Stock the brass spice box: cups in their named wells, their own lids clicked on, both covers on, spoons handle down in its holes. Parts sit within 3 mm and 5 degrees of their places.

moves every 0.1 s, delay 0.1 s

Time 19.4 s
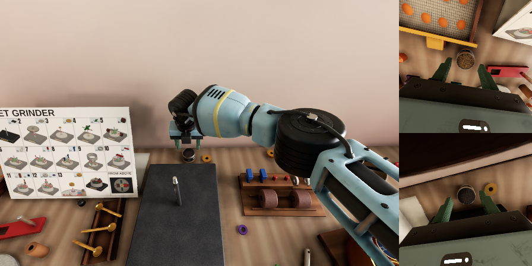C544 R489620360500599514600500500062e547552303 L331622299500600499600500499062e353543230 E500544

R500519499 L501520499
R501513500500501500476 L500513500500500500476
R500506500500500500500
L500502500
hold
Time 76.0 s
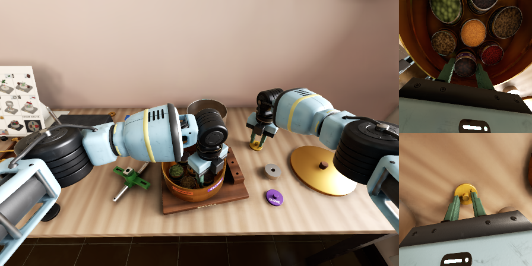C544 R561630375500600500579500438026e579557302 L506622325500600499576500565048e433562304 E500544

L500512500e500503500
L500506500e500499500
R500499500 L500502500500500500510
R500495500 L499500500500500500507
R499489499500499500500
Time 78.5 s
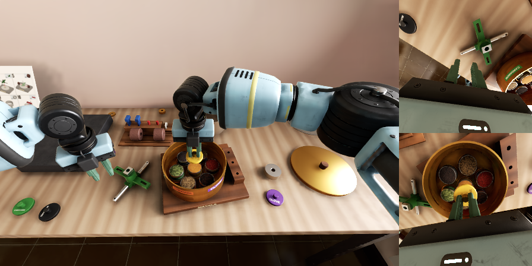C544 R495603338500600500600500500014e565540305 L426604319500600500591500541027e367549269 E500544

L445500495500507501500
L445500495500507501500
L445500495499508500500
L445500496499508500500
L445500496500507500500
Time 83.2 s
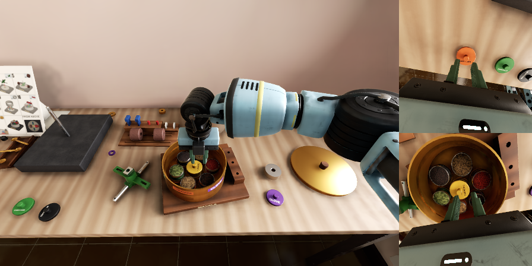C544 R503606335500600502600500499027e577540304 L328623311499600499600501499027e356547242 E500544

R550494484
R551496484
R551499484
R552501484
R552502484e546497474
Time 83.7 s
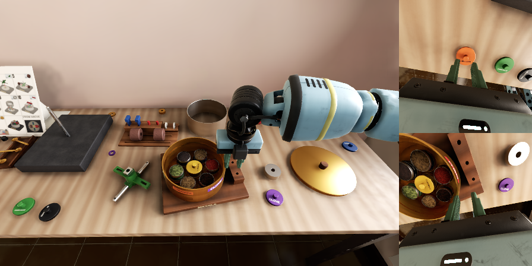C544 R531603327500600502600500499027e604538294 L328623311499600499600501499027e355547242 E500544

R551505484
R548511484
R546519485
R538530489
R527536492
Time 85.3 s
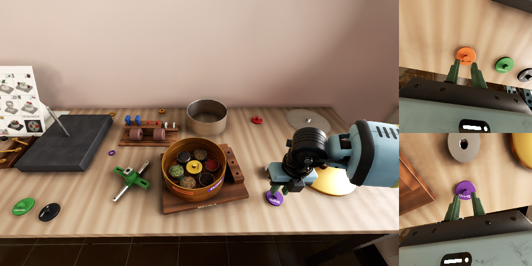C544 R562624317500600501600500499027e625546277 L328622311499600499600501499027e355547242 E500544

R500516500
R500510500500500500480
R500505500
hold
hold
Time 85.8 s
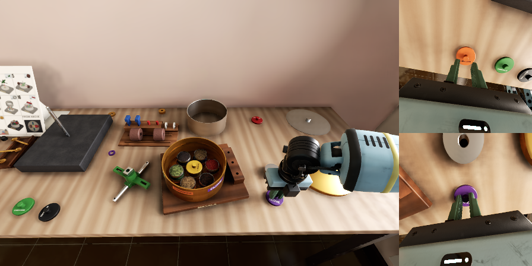C544 R562631317500600501600500499014e624549277 L328622311499600499600501499027e355547242 E500544

R500500500
R500495500
R500487500
R497472500
R492459501
R484453503
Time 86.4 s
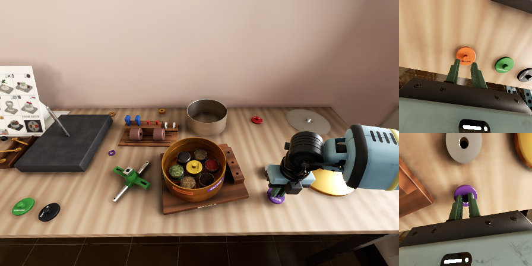C544 R562625317500600501600500499014e625547277 L328622311499600499600501499027e355547242 E500544

R474455504e486478515
R463462506
R455471507
R450482508
R447490508500499500500
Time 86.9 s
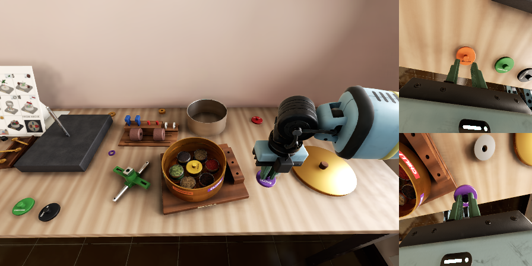C544 R546603319500600501600500499014e615537286 L328622311499600499600501499027e355547242 E500544

R446497508e454497527
R446501508e452498524
R447502509e452501520
R451504508e455504515
R463506506
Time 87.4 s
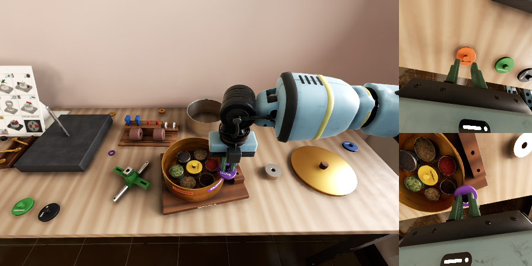C544 R517601324501600500600499500014e590536300 L328622311499600499600501499027e355547242 E500544

R478508504
R490505502
hold
hold
hold
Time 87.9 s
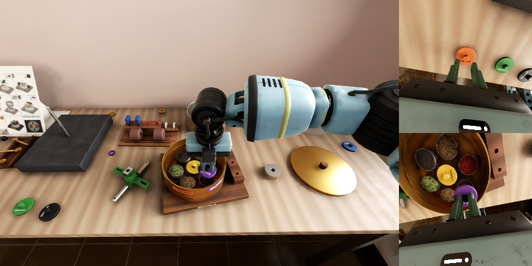C544 R506603326500600501600500500014e579538303 L328623311499600499600501499027e355547242 E500544

hold
R500509500 L500506500
R500518500 L500512501
R500526500499500501500 L500519501
R500529501 L501521501501500499500
R500525500 L500517500
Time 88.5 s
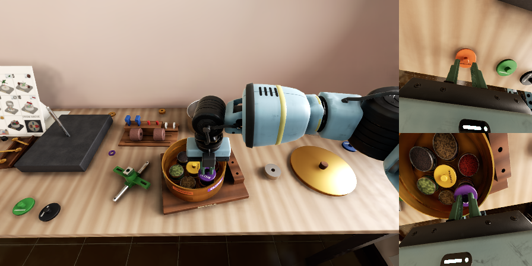C544 R506612326499600500600501500014e579544303 L328629311499600499600501499027e356549244 E500544

R500517500 L500510500500500500480
R500513500 L500505500
R500514500
R501518500500500500500
R501520500 L500500501
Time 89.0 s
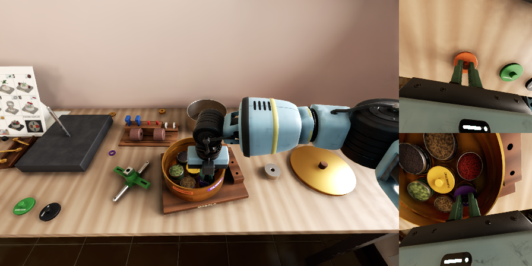C543 R505618327499600501600501500014e578547304 L328633311500600500600500499014e356550246 E500544

R501520500 L500496501
R501518500 L500488502
R501509500 L502473502
R501501500499500500513 L507460502
R501499500 L515454499
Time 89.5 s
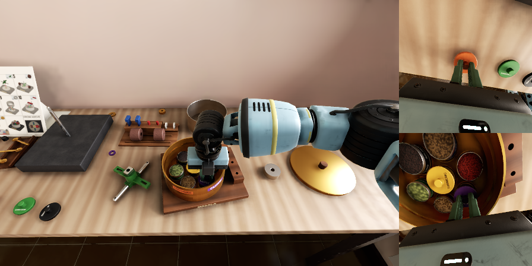C543 R506618327499600501600501500014e578547304 L328627311500600500600500499014e356548244 E500544

R501499500 L525454497
L535461495
R500497500 L544470493
R500490500 L550481493
R501481500 L553489493
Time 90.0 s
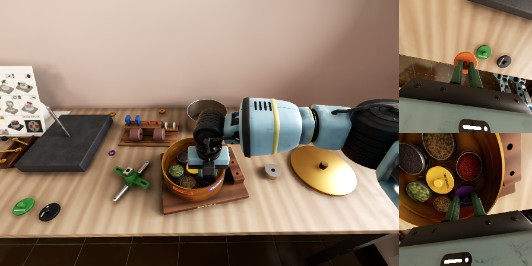C544 R506618326499600500600501500027e579547303 L344605309499600500600501499014e353542233 E500544

R510473501500501500500 L554496492
R522469502500503500500e522479495 L555500492
R536476503500506500500 L556502492
R547487504500508500500 L555501492
R552496505500510500500 L555501492
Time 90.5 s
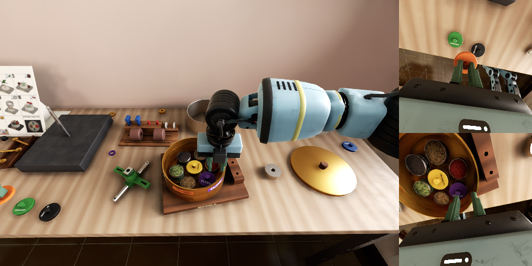C543 R518604327499600501600501494027e593538300 L376602304499600500600501499014e353542231 E500544

R553499505500512500500 L556501493
R552501504499512499500 L555501492
R552501504499512499500e536498478 L554500492e504504525
R552501505500512500500e534497477 L554500492e506504530
R552500505500512500500 L555500493e509505536
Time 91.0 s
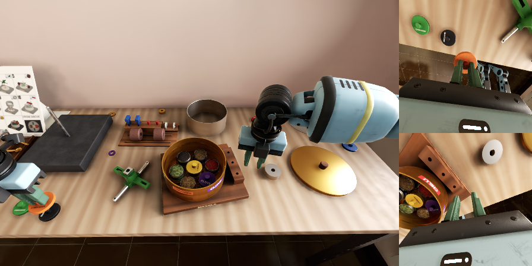C544 R546603329499600500596501472027e614537287 L406602299500600500600500499014e356544243 E500544

R552501504500512500500 L555501492
R552500505500513500500 L555500492
R552501505500513499500 L554501492
R552500505500512499500 L554500493
R552500505500512500500 L555500492e532507550
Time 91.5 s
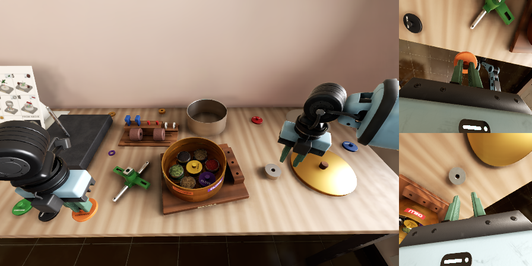C544 R572603331499600501588501452027e626538276 L432602295500600500600500499014e363548262 E500544

R553501504500512500500 L555500492e538506549
R552501504500512500500 L554500492e543506547
R552501505500512499500 L554501492e548507544
R552501505499512499500 L553501493e550506539
R552499505500513500500 L549500493
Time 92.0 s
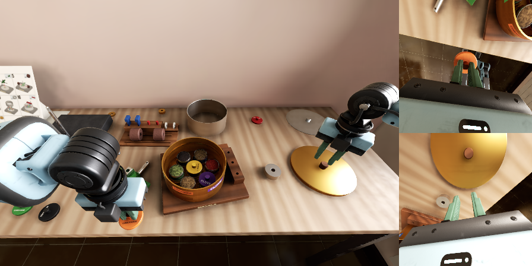C544 R603603334500600501573501432027e635539263 L465602290500600499600500499014e391552292 E500544

R552500504500513500500 L537500494
R552501504500512500500 L524500496
R551500504500511499500 L511500498
R551500504500510499500e500497500
R550500505500508499500 L500500500
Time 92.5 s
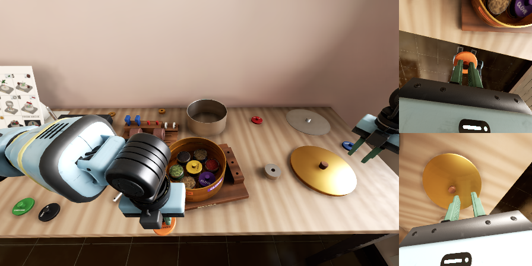C544 R629604336499600500558501418027e637540259 L479602287500600499600500499014e403553299 E500544

R546500505501506500500
R535502502500503500500
R521500502
R509499502
hold
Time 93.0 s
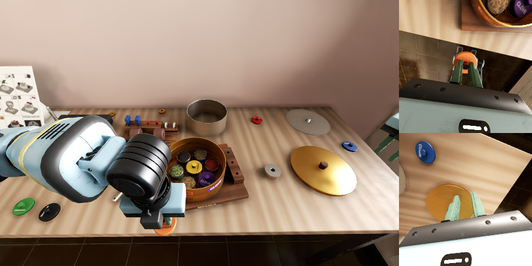C544 R650604338499600500550501413027e635541262 L479602287501600499600499499014e403553299 E500544

R500500500
hold
B501500500
B508497500
B522493500
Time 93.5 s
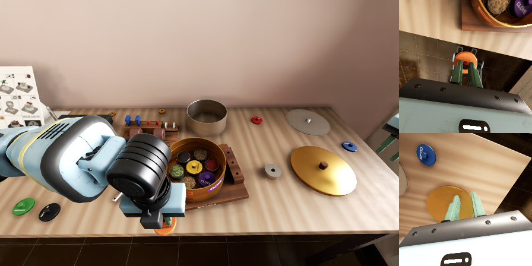C543 R651604338499600500550501413027e635541262 L479602288501600499600499499014e403553299 E500544

L501501503 B536488500
B547485500
B553483500
B552483500
B545485500
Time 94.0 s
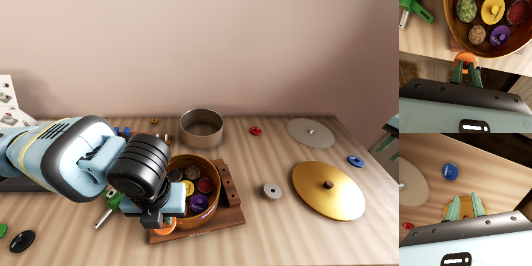C544 R651604338499600500550501413027e634540259 L479602287501600499600499499014e402553295 E500544

B533489500
B519494500
hold
hold
hold
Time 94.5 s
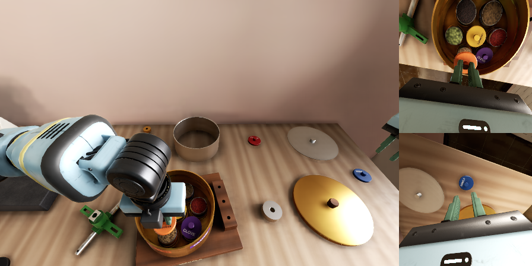C544 R651604338499600500550500413027e635541262 L479602288501600499600499499014e403553299 E500544

hold
R501502502
hold
hold
hold
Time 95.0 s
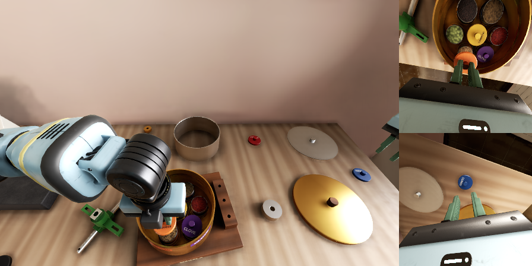C544 R651604338499600500550501413027e635541262 L479602288501600499600499499014e403553299 E500544

hold
hold
R500509500
R500520500
R500532501
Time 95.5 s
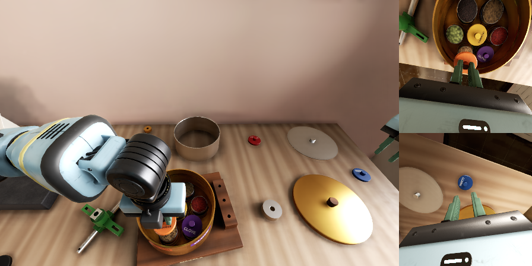C544 R651608338499600500550501413027e635542263 L479602288501600499600499499014e403553299 E500544

R500538501
R500532501
R501521500
R500510500
hold
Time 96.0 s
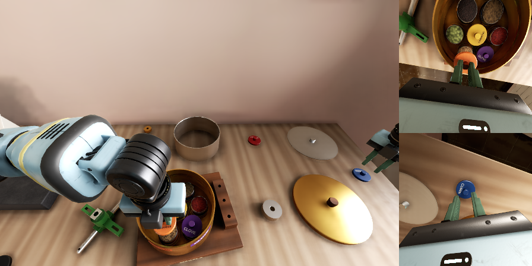C544 R651622338499600500550501413027e633548265 L479602288501600499600499499014e403553299 E500544

hold
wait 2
R500505500500500499500 L500509500
R500511500 L500519500
R500517500 L500530500
R500519500501500500500 L500535500
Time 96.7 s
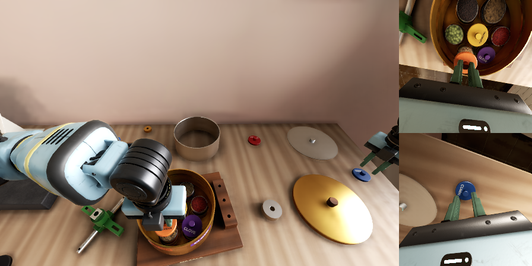C544 R651625338500600500550500413027e633549266 L479606288501600499600499499014e403556298 E500544

R500516500 L500530500
R500510500500501500480 L500521500
L500515500
R499501500500500500500 L500513500
L499517500
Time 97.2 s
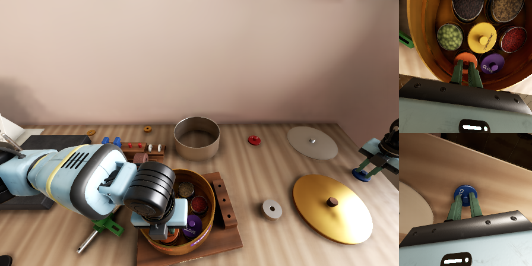C543 R651631339500600501549501413015e632552267 L479619288501600500600499499014e403563296 E500544

L499519499
R501495501 L499520499
R500488502 L499518499
R497473502500499500500 L499509500
R493461501 L500501500499500500513e500497501
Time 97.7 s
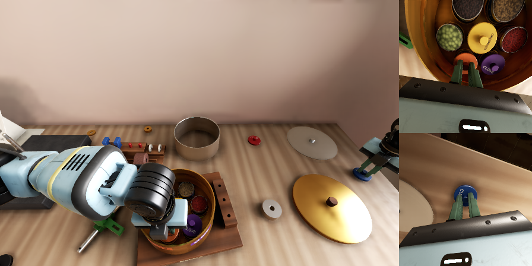C543 R651629338500600501550501413014e632551267 L479620288501600500600499499014e403564297 E500544

R485453499500498500500 L500498500
R475454497500497500500
R465461495500496500500
R457470494499495500500e504486492 L500497499
R451481494499495500500e502490495 L500490500
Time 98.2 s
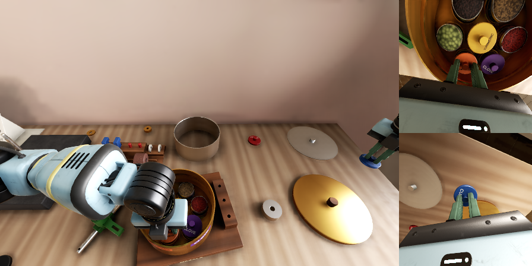C544 R640607337501600502554501416014e637542259 L479619288501600499600499499027e403563296 E500544

R448490494499495501500e500495499 L498481501
R446495493500495501500e498497504 L488473504
R445498493500494501500e496497507 L475470508
R445501493500494500500 L462477511
R446501493500495500500 L453487514
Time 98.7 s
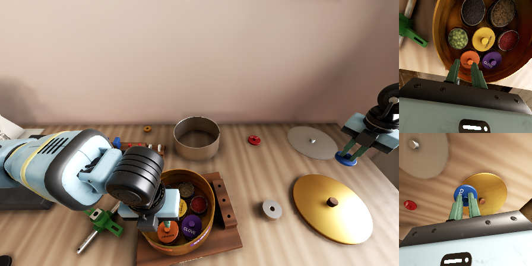C544 R609601333501600501563501422014e636538261 L472607290501600500600499499027e392554293 E500544

R446501493499495500500 L449495515
R446501493499495501500 L449498514
R446501493500495501500e485496522 L448500512
R446501493500495500500 L447500511
R446500493500494500500 L447500509
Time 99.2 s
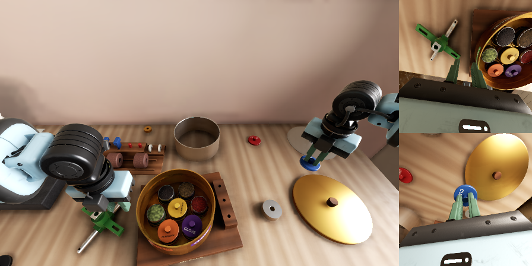C544 R579601329501600501570500428014e629537272 L444605297501600499600499499027e369550272 E500544

R446500493500494501500 L447500506
R446501494500495501500 L447500503
R446501493500495500500e470497528 L447500500
R446500493500495500500e467496528 L446501497
R446500493500495500500e465498526 L446501494
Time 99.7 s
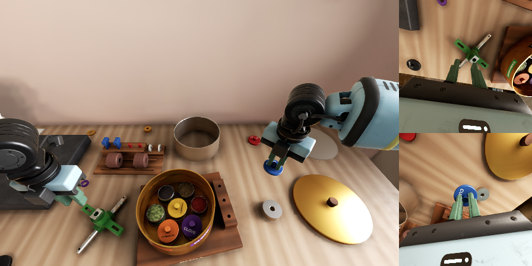C544 R553601326501600501576500435014e617537284 L418605300501600500600499499027e358547252 E500544

R447501493500494500500e462500525 L447500491
R446500494500494501500e460499523 L448499489
R446501493499495501500 L449501486
R446500493500495500500 L449500484
R447501493500495500500 L450500482
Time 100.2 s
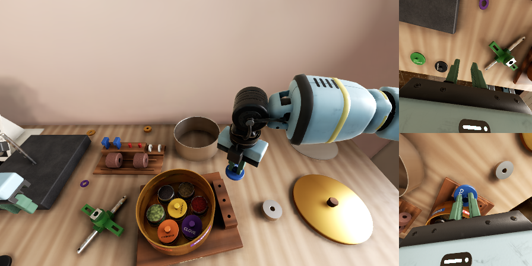C544 R520601322500600500583500444014e591537300 L387604294501600500600499499027e353540223 E500544

R447502493500496500500 L450500479e502495463
R448502493500497501500 L452501477
R451504493501498501500 L453503476
R464507495 L455510476
R479507498500499500500 L458519478
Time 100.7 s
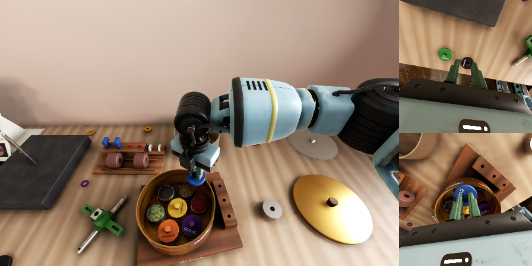C544 R495603319500600501586500449014e570538305 L363605284501600500600499499027e354538209 E500544

R492505500 L468530483
R498502500 L478537488
L489533494
L496523498
L499511500500500501500e499504503
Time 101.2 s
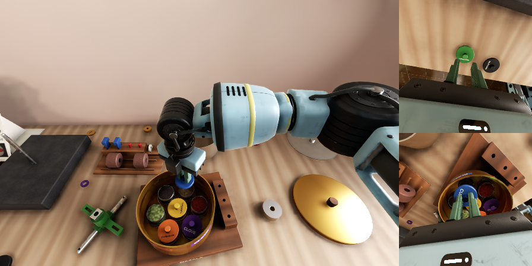C544 R489605318500600501587500450014e565540305 L347620276500600500600500499027e355536205 E500544

hold
hold
hold
hold
L500500500
hold
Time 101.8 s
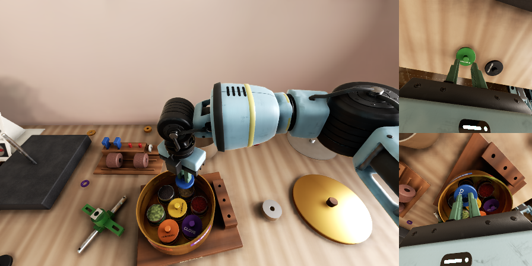C544 R489605318500600501586500450014e565540305 L347623276500600500600500499027e355537206 E500544

hold
R500508499 L500505500
R501516499 L501512500
R501524499500500501500 L501517500
R501528499 L500519500
R501524499 L500516500
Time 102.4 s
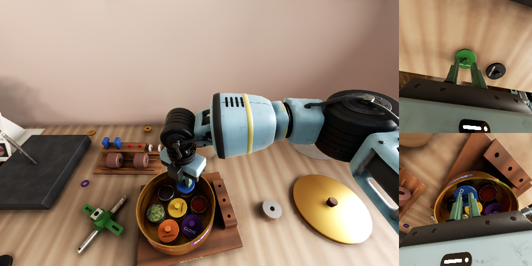C544 R490614318500600501586501450014e565545305 L347630276500600500600500499027e354538209 E500544

R500516500 L500510500500500500480
R500513500 L500505500
R500513500
R500517500
R500520500 L500500501
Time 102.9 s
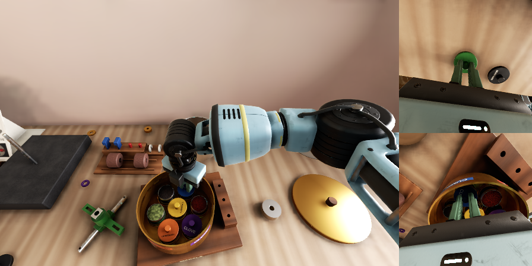C543 R489619319499600501586501450015e564548306 L347633276500600500600500499014e354539211 E500544

R500520500 L500495501
R500518500 L500487502
R500510500 L501473504
R500501500499501500513 L504460505e503498486
R500499500 L510452508e503499487
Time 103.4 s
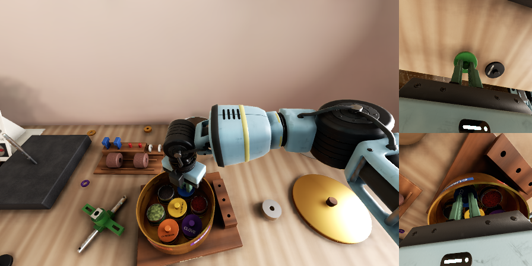C543 R489619318500600501586501450014e564548305 L348624276500600500600500499014e354537208 E500544

R500499500500500500500e500496501 L518452511
L529460516
R500497500 L537469521
R500490500 L544483525
R501481501 L548493527
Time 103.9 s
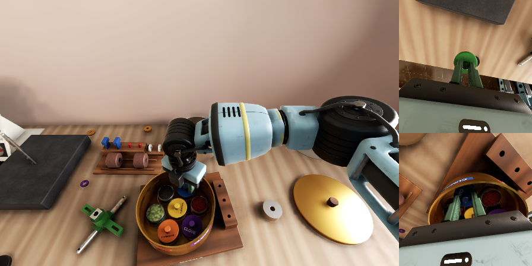C544 R490616317500600500586500449027e565545305 L365602285499600500600501499014e354537210 E500544

R508472506 L550499524
R519469513 L551500521
R530476521 L552500518
R539487527 L554501514
R542495531 L555501511
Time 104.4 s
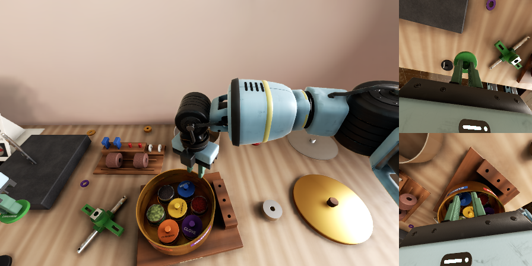C544 R502603326500600501586501449027e576539304 L393602296500600500600500499014e353542231 E500544

R543499531 L555500508
R543501530 L554500504500499499500e509506542
R543501530 L555500501
R543500531 L555500498
R543501531 L555501495
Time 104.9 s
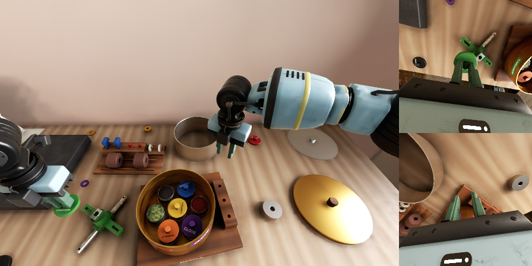C544 R523603341500600500586501449027e588539301 L420602298500600500600500500014e357545250 E500544

R543501531 L555501493
R543500530 L554500491e529506548
R543500530 L554500488e533505547
R542500530 L553500486e539506546
R541501529 L551501485e542507543
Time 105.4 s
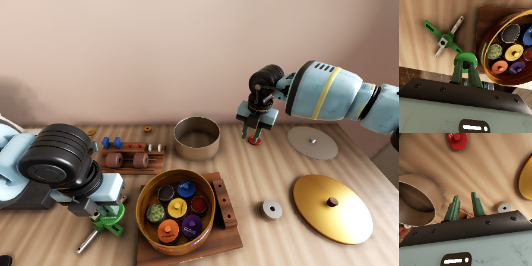C544 R546603358500600500586501449027e596540298 L450602292500600500600500500014e372549275 E500544

R538501527 L548500486
R528500521 L537500489
R518500513 L524500492
R508500506 L510500496
L502500499
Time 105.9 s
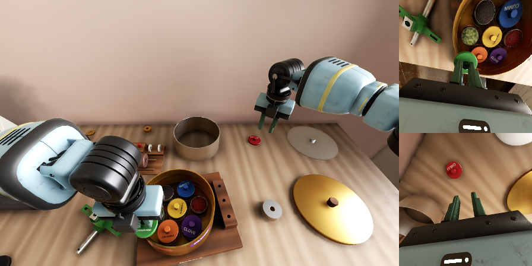C544 R562603368499600500586501449027e595542298 L469602286501600499600499500014e392552293 E500544

hold
hold
B501500500
B509500500
B523501500
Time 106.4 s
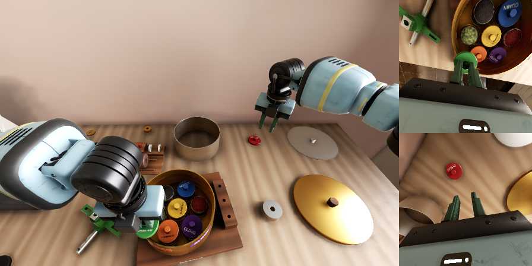C543 R562603369500600501586501449027e595542298 L469602286501600499600499500014e392552293 E500544

B533501500
L500502505 B533501500
B522500500
hold
hold
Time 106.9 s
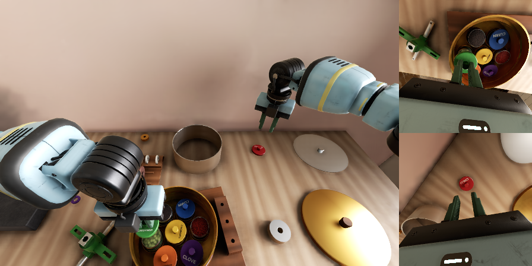C544 R562603368500600500586500449027e595541297 L469602285501600499600499500014e393552292 E500544

hold
hold
hold
hold
hold
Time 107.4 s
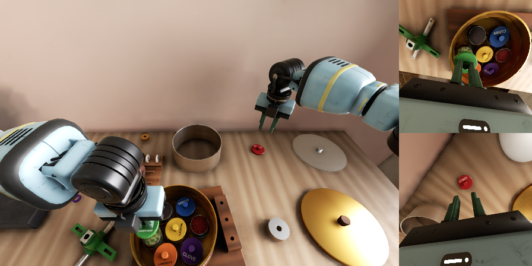C544 R562603368500600501586500449027e595542298 L469602286501600499600499500014e393552293 E500544

hold
hold
hold
R500509500
R500520501
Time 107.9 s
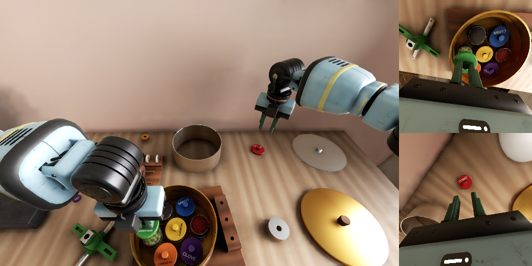C544 R562604369500600501586501449027e595542298 L469602286501600499600499500014e393552293 E500544

R499534501
R499540501
R500534501
R500522501
R500510500
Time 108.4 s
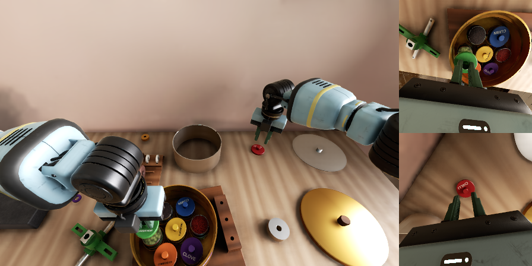C544 R562621369500600500586500449027e592551299 L469602286501600499600499500014e393552293 E500544

hold
R500500500
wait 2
R500505500 L500509500
R499511500 L500519499
R499517500 L499530499
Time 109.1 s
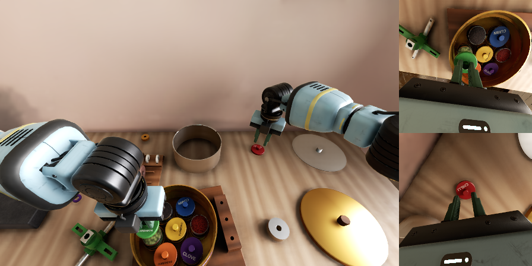C544 R562622369500600501586501449027e592552299 L469603286501600499600499500014e393553293 E500544

R500519500 L499535499
R500516500 L500530499
R500510500500500500480 L500520500
L500515500
L500513500
